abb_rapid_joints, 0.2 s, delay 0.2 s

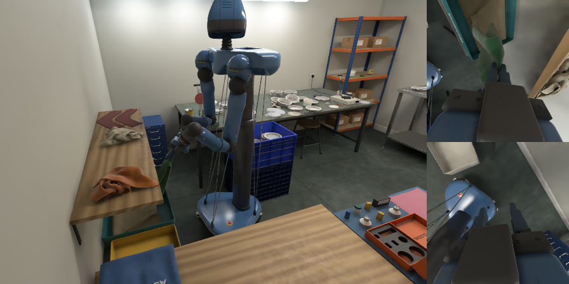R joints -31 -14 128 -3 -103 -20, 346 -72 904, 20 6 -98, 76 -64 11, 51. L joints 18 8 125 29 -99 58, 543 248 1053, 59 -32 -74, 65 -35 67, 8. Torso joints 722. Base. Camera 832 1334 1676, -41 -80 -44, -88 47 -2
T_ROB_R: MoveAbsJ [-30.8,-13.6,128.2,-2.8,-102.7,-20.3], vmax, fine, tool0;
T_ROB_R: g_MoveTo 50.9;
T_ROB_L: MoveAbsJ [17.6,7.9,124.8,29.1,-99.2,57.6], vmax, fine, tool0;
T_ROB_L: g_MoveTo 7.9;
Set_torso [722.4];
Set_base [0.0,0.0,0.0];

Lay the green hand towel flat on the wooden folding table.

T_ROB_R: MoveAbsJ [-30.4,-13.5,128.0,-2.7,-102.6,-20.6], vmax, fine, tool0;
T_ROB_L: MoveAbsJ [17.4,8.1,124.5,28.9,-99.0,57.6], vmax, fine, tool0;
T_ROB_L: g_MoveTo 6.8;
Set_base [-67.7,39.5,-0.4];
